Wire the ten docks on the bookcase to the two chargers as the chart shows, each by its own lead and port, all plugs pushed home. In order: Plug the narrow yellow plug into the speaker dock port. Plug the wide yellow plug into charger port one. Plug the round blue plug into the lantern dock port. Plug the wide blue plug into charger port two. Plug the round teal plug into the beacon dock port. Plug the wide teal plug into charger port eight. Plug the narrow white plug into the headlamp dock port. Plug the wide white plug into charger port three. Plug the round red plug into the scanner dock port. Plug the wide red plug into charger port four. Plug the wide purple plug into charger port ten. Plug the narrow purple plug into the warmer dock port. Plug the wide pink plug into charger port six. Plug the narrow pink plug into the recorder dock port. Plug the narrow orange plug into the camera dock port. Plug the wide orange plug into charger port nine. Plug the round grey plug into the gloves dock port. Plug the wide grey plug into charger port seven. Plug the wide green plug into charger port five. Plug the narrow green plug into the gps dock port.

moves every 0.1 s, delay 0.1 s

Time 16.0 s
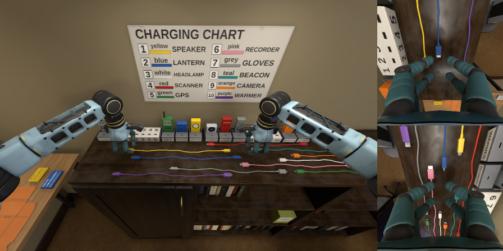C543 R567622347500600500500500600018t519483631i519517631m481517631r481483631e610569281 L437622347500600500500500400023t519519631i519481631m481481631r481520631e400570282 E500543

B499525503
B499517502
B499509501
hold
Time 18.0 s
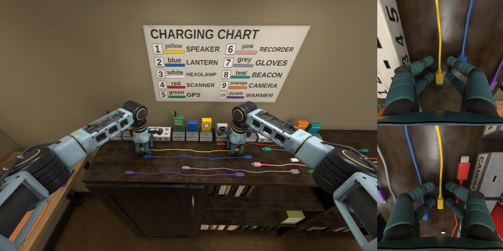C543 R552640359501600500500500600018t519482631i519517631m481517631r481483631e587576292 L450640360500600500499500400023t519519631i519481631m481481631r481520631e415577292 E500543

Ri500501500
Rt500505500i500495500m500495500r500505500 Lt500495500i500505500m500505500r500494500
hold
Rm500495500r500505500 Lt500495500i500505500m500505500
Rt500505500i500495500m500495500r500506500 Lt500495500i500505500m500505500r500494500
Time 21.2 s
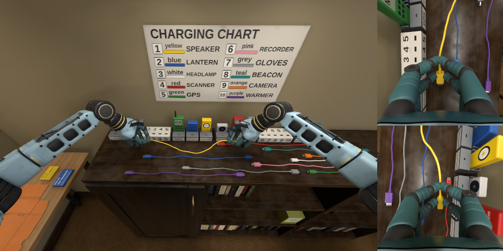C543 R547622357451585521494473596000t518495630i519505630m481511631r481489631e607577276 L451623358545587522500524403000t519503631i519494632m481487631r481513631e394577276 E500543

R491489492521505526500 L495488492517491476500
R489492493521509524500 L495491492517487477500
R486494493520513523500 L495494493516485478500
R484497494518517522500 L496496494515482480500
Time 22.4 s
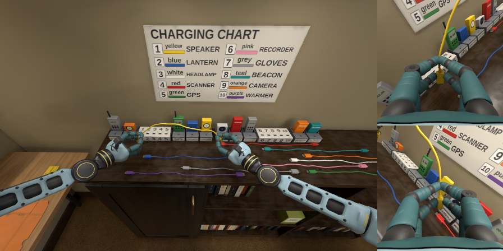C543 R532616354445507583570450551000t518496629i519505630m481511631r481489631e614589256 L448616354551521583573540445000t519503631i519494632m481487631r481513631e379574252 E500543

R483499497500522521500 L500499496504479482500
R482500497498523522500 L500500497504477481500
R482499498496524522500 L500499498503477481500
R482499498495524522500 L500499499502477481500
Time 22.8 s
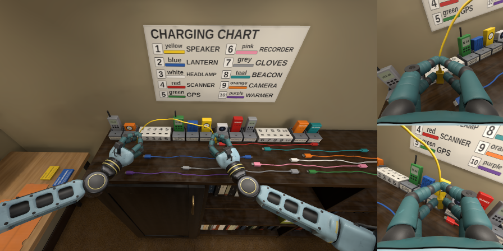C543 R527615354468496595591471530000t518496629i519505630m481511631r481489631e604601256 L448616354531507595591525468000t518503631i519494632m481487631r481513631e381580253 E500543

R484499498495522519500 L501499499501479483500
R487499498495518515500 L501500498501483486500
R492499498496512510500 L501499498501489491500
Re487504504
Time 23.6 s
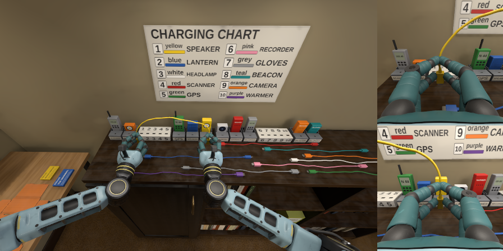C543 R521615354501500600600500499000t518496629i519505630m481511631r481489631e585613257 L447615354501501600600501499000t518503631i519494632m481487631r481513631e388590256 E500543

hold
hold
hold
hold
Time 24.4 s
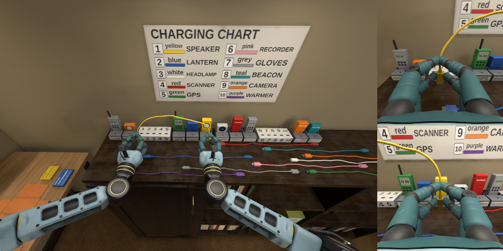C543 R521615354501500600600500499000t518496629i519505630m481511631r481489631e585613257 L447615354501501600600501499000t518503631i519494632m481487631r481513631e388591256 E500543

R459511518 L483514529504501499500
R455513529 L485513541e515507519
R467511541 L491509546502500500500e518507523
R484507546499499500500 L497505542e519506523
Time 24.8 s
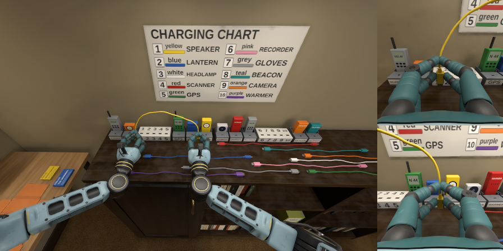C543 R508619360501500600600500499000t518496629i519505630m481511631r481489631e571615263 L442620364502496600600500498000t518503631i519494632m481487631r481513631e391592259 E500543

R498503539 L502502531
R503501527 L503500520
R503500513 L502499509
R501499504
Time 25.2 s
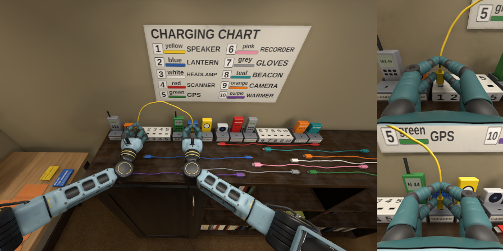C543 R504621374501500600600500499000t518496629i519505630m481511631r481489631e563611270 L441622376502495600600500498000t518503631i519494632m481487631r481513631e397594265 E500543

hold
hold
hold
hold
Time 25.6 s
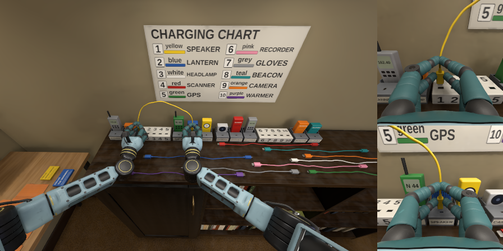C543 R504621376501501600600500499000t518496629i519505630m481511631r481489631e562611272 L441622377502496600600500498000t518503631i519494632m481487631r481513631e398595266 E500543

hold
L502499499
R502499499 L502499499
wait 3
R502502498 L502500497
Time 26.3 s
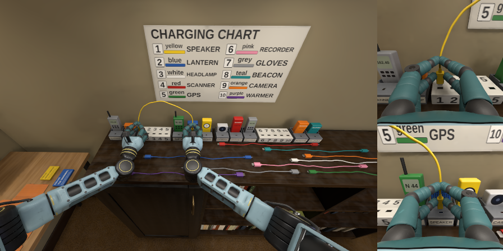C543 R504621376501501600600500499000t518496629i519505630m481511631r481489631e562611272 L441622378502496600600500498000t518503631i519494632m481487631r481513631e398595266 E500543

R503504498 L502501497
R503505498 L501503497
R502504499 L501503498
R501504499 L501503499
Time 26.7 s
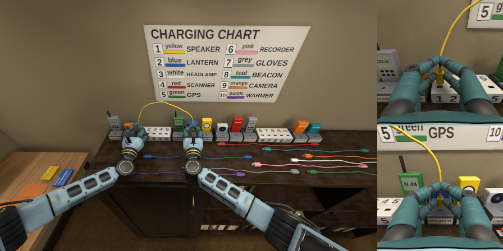C543 R505623376501501600600500499000t518496629i519505630m481511631r481489631e562611271 L441622377502496600600500498000t518503631i519494632m481487631r481513631e398595266 E500543

R501503499 L501503499
R501504499 L501504499
R501506500 L501505499
R501507501 L501506499
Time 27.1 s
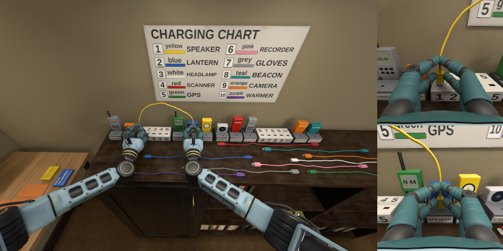C543 R505624376501500600600500499000t518496629i519505630m481511631r481489631e562611271 L441624377502496600600500498000t518503631i519494632m481487631r481513631e399596266 E500543

R501508501 L501508500
R501510502 L501510501
R501511502 L501511502
hold
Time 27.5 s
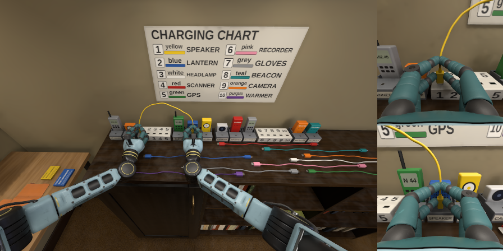C543 R505625377501500600600500499000t518496629i519505630m481511631r481489631e561611273 L441625378502494600600500498000t519503631i519494632m481487631r481513631e400597268 E500543

hold
R502507502 L501505501
hold
hold
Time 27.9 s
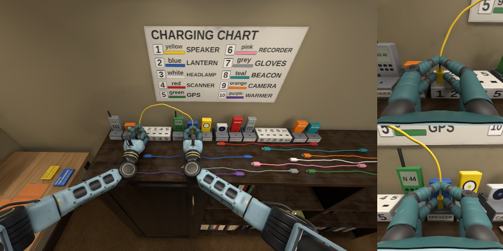C543 R505626377500499600600500500000t518496629i519505630m481511631r481489631e560611273 L441627379502495600600500498000t519503631i519494632m481487631r481513631e400597268 E500543

R502503501t500521486i500467474m500462473r500537474 L501503500t500476483i500538470m500537475r500463475
R502500500t500509494i500482488m500477487r500522487 L501501499t500490492i500522485m500524488r500477488
R502500499t500493500i500503499m500498498r500502498 L501500498t500507499i500499497m500505498r500495498
R502500499t500488502i500512501m500506500r500494500 Lt500512500i500490499m500497500r500502500
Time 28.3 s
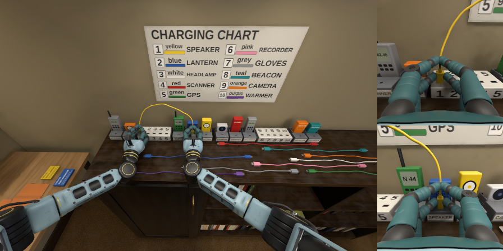C543 R505626377500500600600500500000t518495629i519505630m481511631r481489631e561611273 L441626378502495600600500498000t519503630i519494632m481487631r481513631e400597268 E500543

Rt500487502i500514501m500506500r500494500 Lt500511501r500502500
Rt500492501i500510501m500506500r500494500 Lm500498500
Rt500498500m500502500r500497500 Lt500503501r500501500
R501498497r500499500 L501499497
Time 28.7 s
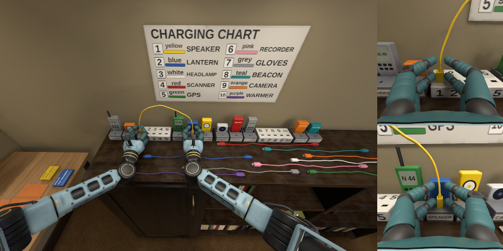C543 R505626376501501600600500499018t518482631i519517631m481517631r481483631e561611271 L441627377502496600600500498014t519515631i519486631m481484631r481516631e399597266 E500543

R501499493r500501500e503499501 L501499493m500501500r500499500
R501499486 L501499487r500499500
R500499471 L500499475
R502497458501498499500 L501497464500501501500
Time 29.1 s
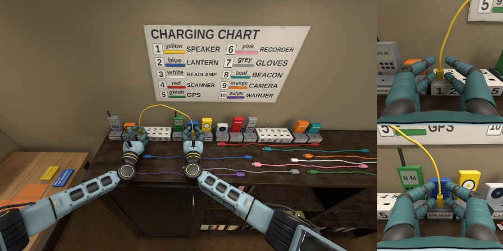C543 R505626374501501600600500499018t518483631i519518631m481518631r481482631e563611270 L441627375502496600600500498016t519516631i519484631m481484631r481516631e398596265 E500543

R509493453502490495500 L504494456498507504500e474483480
R518490456504482491500 L507491456495514508500
R528490470505476486500e573482488 L510488466493520512500
R534491484506474481500 L512488478492523515500
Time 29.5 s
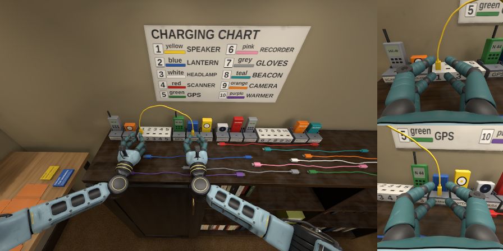C543 R508624359490500599599494510018t518483631i519518631m481517631r481483631e577614262 L442625361509499600599504491016t519516631i519484631m481484631r481516631e390591258 E500543

R535493492504474478500 L512489486492525517500
R534493493503474477500 L510491490491526518500
R533493492501475477500 L509491491491526518500
R534493493499475476500 L508491493492525518500
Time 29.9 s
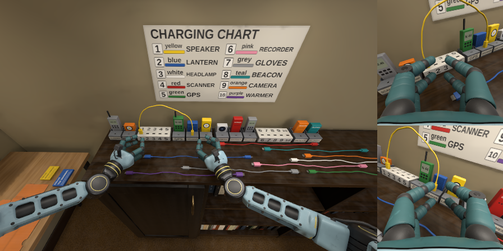C543 R518621354459501591586469540018t518483631i519518631m481517631r481483631e601601260 L447622354537515592590521461016t519516631i519484631m481484631r481515631e381579253 E500543

R536494496497476475500 L507493495492525518500
R537495499495477475500 L506495498491525518500
R538496501493477475500 L504496500490525519500
R539497503490478475500 L501497502489524520500e503475522
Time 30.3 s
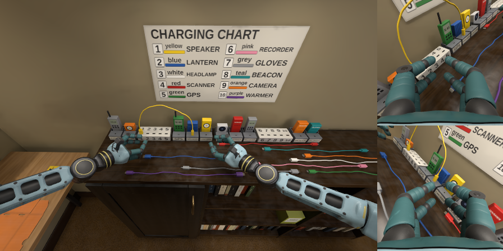C543 R530620352437520575558448563018t518483631i519518631m481517631r481483631e616584259 L450620352557534574567533433016t519516631i519484631m481484631r481515631e378570254 E500543

R539498503486480475500 L497500502487522521500
R538500503483482475500 L495501501486520521500
R536502502481486475500 L493502500485517522500
R533504501479489475500 L493503500484515523500
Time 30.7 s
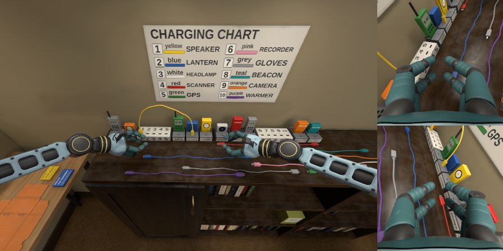C543 R543620352431550552522447582018t518483631i519518631m481517631r481483631e620568262 L450621352564559550536534413016t519516631i519484631m481484631r481515631e380563262 E500543

R529505501478493473500 L492504500484512525500
R525505501478496472500 L491505499484510526500
R522505500479499471500 L490506498484507527500e522485532
R519505499481501470500 L490506497485505528500e526485534
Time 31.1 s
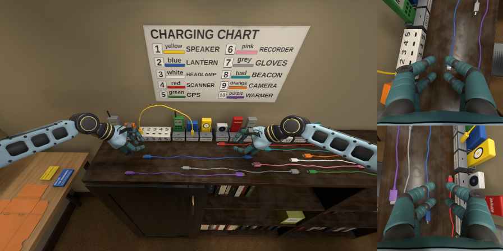C543 R554623352447580527499467594018t518483631i519518631m481517631r481483631e617562270 L447623351549583525512523403016t519516631i519484631m481484631r481515631e385559272 E500543

R516506498483504469500 L490506497486503529500e529485534
R513506497485506469500 L490506497488502529500
R510505498488506473500 L492505498490501526500
R508504498491506478500 L494503498493500521500
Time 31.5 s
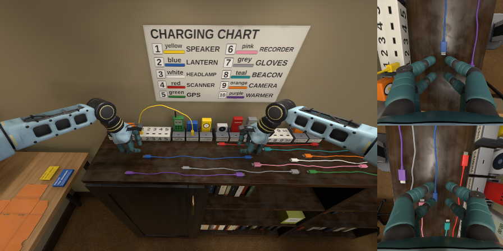C543 R561626351481598508494491599018t518483631i519518631m481517631r481483631e609558281 L442626350518598507502507400016t519516631i519484631m481484631r481515631e394554282 E500543

R505502498495504486500 L497502498496499513500
hold
hold
hold
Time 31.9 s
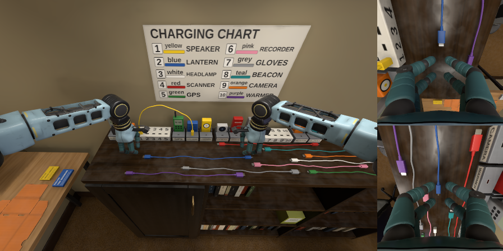C543 R563628350500600500498500600018t518483631i519518631m481517631r481483631e603557286 L440627349499600500501500400016t519516631i519484631m481484631r481515631e400552287 E500543

R500499499
hold
hold
R499499499 L499500499
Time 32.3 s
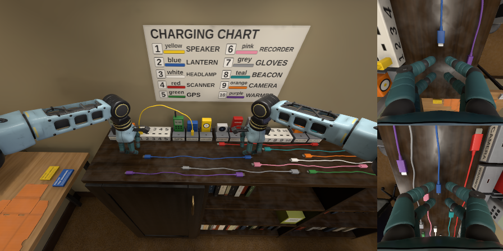C543 R563627351501600500498500600018t518483631i519518631m481517631r481483631e603557286 L440627350499600500501500400016t519516631i519484631m481484631r481515631e400552288 E500543

R499499499 L499501498
R499499499
hold
hold
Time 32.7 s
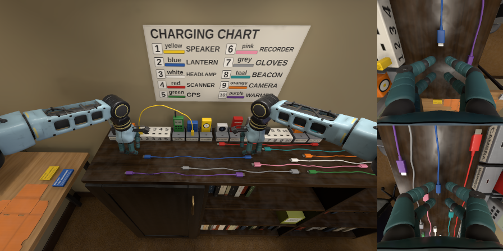C543 R563627351501600500498500600018t518483631i519518631m481517631r481483631e603557286 L440628349499600500501500400016t519516631i519484631m481484631r481515631e400552287 E500543

hold
L500499499 B503497500
B509488499
B516478499
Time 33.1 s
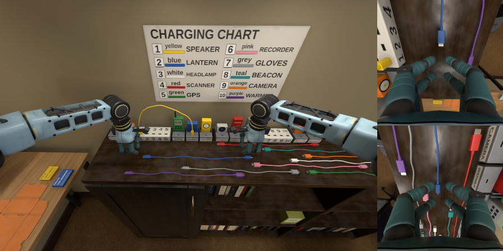C543 R563627351501600501498499600018t518483631i519518631m481517631r481483631e603557287 L440628350499600500501500400016t519516631i519484631m481484631r481515631e400553288 E500543

B518476499
R506503502 B514483499
hold
hold
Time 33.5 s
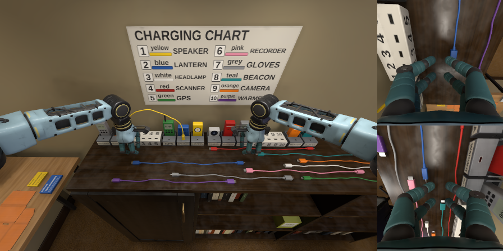C543 R562629350500600500498500600018t518483631i519518631m481517631r481483631e599557284 L439628349498600499501499400016t519516631i519484631m481484631r481515631e397552285 E500543

hold
hold
hold
hold
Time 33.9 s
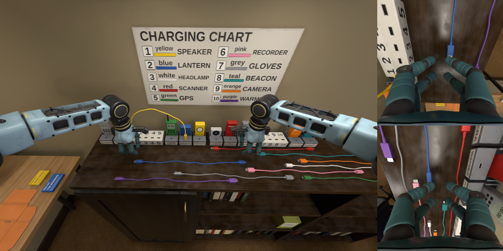C543 R564627351501600501498499600018t518483631i519518631m481517631r481483631e605557288 L440628350499600500501500400016t519516631i519484631m481484631r481515631e401552289 E500543

hold
hold
hold
hold
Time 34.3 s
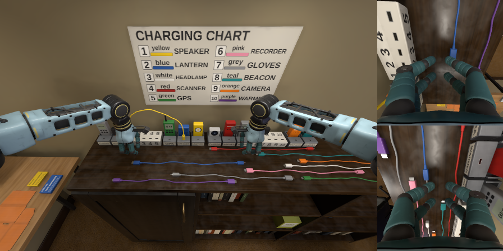C543 R563628350501600500498500600018t518483631i519518631m481517631r481483631e602557286 L440628349499600500501500400016t519516631i519484631m481484631r481515631e399552287 E500543

hold
hold
R493505494 L508505494t500503500i500497500m500496500r500504500
R483510487 L516511487
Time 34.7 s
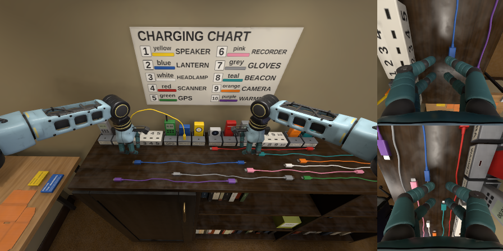C543 R563628351501600500498500600018t518483631i519518631m481517631r481483631e603557287 L440628350499600500501500400016t519516631i519484631m481484631r481515631e400552287 E500543

R472517480500501500500 L522518480i500497500
R467521477 L525522478500501499500
R474523481499501501500 L519522483
R485521489 L510519491
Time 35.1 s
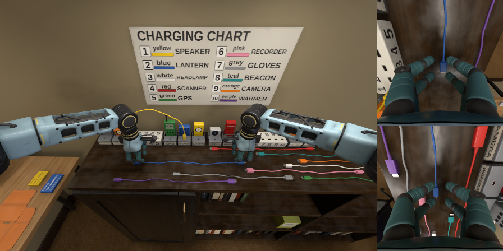C543 R553634344501600500499500600018t518483631i519518631m481517631r481483631e601559287 L448635343499600500501500400022t519519631i519481631m481481631r481519631e401555288 E500543

R495516496 L504515497
R499511498 L501510499
R500506498 L500505499
hold
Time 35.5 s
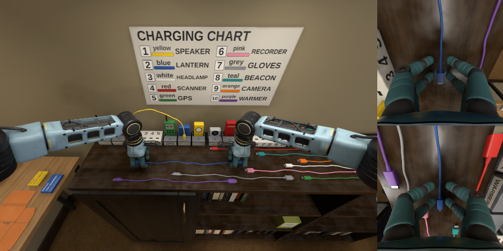C543 R551640343500600499500501600018t518483631i519518630m481517631r481483631e600562288 L449640342499600500501500400022t519519631i519481631m481481631r481519631e402557289 E500543

Rm500499500 Lt500501500
Rt500503499i500495498m500494498r500506498
R500501499500500500500t500506498i500490497m500489497r500511497 L500501499
Rt500510496i500485494m500484494r500515494 Lt500496500i500505500m500505500r500495500
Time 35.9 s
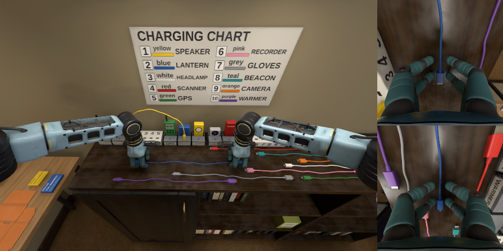C543 R551640343500600500500500600015t518484630i519516630m481516630r481485630e600562288 L449640342500600500501500400022t519519631i519481631m481481631r481519631e402558289 E500543

Rt500516493i500476488m500475487r500524487
Rt500521488i500470479m500465476r500534476 Lt500495500m500505500
Rt500519489i500474481m500464475r500536475 Lt500495500i500505500m500505500r500495500
Ri500475482 Lt500495500i500505500m500505500r500495500
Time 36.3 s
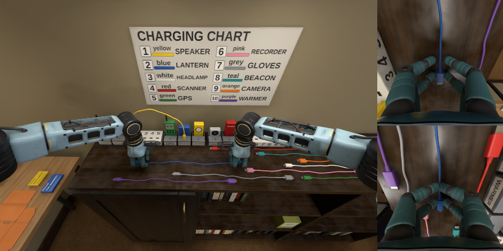C543 R551640343500600500500500600000t518493627i519503625m481511629r481489629e600563288 L449640342500600500501500400013t519515631i519485631m481484631r481516631e402558289 E500543

Ri500475483 Lt500495500i500505500m500501500r500499500
Lt500495500i500505500r500500499
Lt500495500i500505500m500500499r500500499
Ri500475482m500464475 Lt500495500i500505500
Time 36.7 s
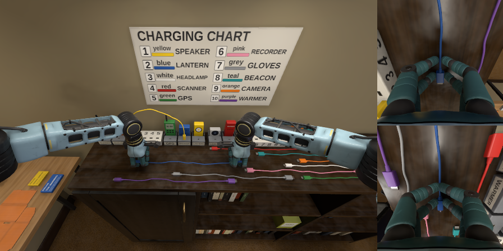C543 R551640343500600500500500600000t518493627i519503626m481511629r481489629e600563288 L449640342499600500501500400002t519508631i519491631m481485631r481516631e402558289 E500543

Lt500495500i500505500
Lt500494500i500506500
Lt500493499i500507499
Li500508499
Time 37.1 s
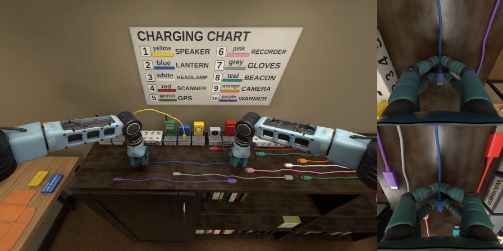C543 R551640343500600500500500600000t518493627i519503626m481511629r481489629e600563289 L450640342500600500501500400000t519506633i519492633m481484631r481516631e402558289 E500543

L500500500500500500500t500489495i500515493m500512496r500489496
Lt500479487i500530481m500528486r500473486
L500500499t500470479i500541466m500539474r500461474
Lt500470478i500542464m500539472r500460472
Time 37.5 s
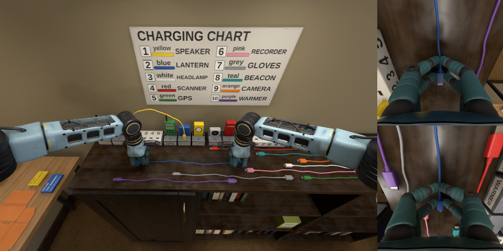C543 R551640343500600500500500600000t518493627i519503626m481511629r481489629e600563288 L450640342500600500501500400000t519504632i519493632m481487631r481514630e402558289 E500543

Lt500471479i500542465r500461473
Li500541466
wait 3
R500499498 L500500498
R500498498
L499501498
hold
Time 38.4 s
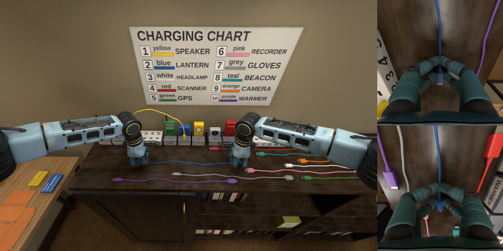C543 R551640342500600500500500600000t518493627i519503626m481511629r481489629e600562288 L450640342500600500501500400000t519504631i519494632m481487630r481513630e402558289 E500543

hold
hold
hold
R499490499 L501491498500500501500
R498480499501500502500 L502482499500500499500
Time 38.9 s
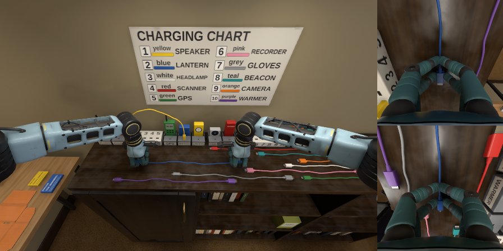C543 R551640342500600500500500600000t518493627i519503626m481511629r481489629e600562288 L449640342500600500501500400000t519503631i519494632m481487630r481513630e401558289 E500543

R498471499502500510500 L503471500502499492500t500472480
R499467499503501519500 L503466500503498483500
R499470499504501526500 L504469499504497475500
R498477499506500530500 L505477499505497471500
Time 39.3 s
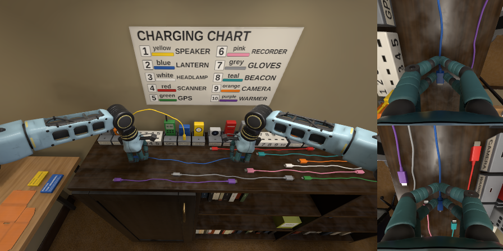C543 R550629342485599503500497600000t518493627i519503626m481511629r481489629e605560284 L451630342513599503502502400000t519503631i519494632m481487630r481513630e397555285 E500543

R495484499508500532500 L507483499507497469500
R493486500510501532500 L508486499508496469500e477509472
R493487499513503531500t500512493i500482488m500470482r500530482 L507487499510494469500
R494487499516506530500t500506497i500490494m500478489r500522489 L506487499512491470500
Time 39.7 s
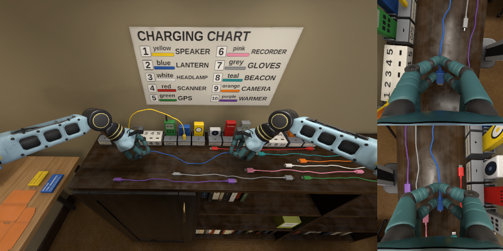C543 R547623343449585512504488599000t518493627i519503626m481511629r481489629e614563274 L455623342548587512509509401000t519503631i519494632m481487630r481513630e387558275 E500543

R493488499518509528500t500499500i500499499m500487495r500513495 L504488499514488472500
R492490499519512526500t500494503i500509503m500496499r500504499 L503490499514485474500
R489492499519517522500t500492503i500511504m500498500r500501500 L502492500514482477500
R487494500519521520500t500494502 L502494500513479479500
